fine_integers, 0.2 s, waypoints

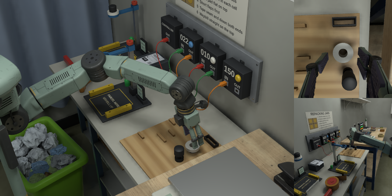R 637 -520 78, 16 -6 -98, -38 -93 0, 66. Camera -363 -1208 1165, 60 54 -60, 64 -77 -6
63667,-52016,7828,30419,-5974,2708,6633

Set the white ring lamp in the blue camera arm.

63621,-52034,5328,30401,-6023,2684,6635
